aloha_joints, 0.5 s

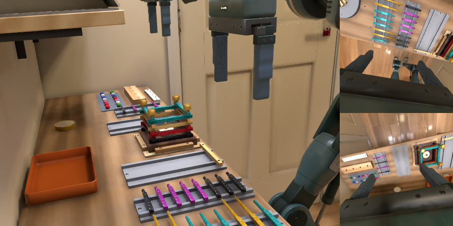R joints 108 42 -96 82 -77 98 -140, 522 -244 249, 0 0 -100, 0 100 0, 110. L joints 111 36 -110 81 -72 86 -138, 532 206 202, 0 0 -100, 0 -100 0, 110. Torso joints 367. Base. Camera 774 642 322, -27 -91 -32, -95 31 -6
[1.944, 0.620, -1.919, 1.422, -1.255, 1.497, -2.403, 1.00, 1.893, 0.725, -1.680, 1.424, -1.348, 1.709, -2.440, 1.00, 0.367, 0.000, 0.000, 0.000]

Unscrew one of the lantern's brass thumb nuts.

[1.944, 0.620, -1.919, 1.422, -1.255, 1.497, -2.403, 1.00, 1.893, 0.725, -1.680, 1.424, -1.348, 1.709, -2.441, 1.00, 0.367, 0.028, 0.083, -0.011]
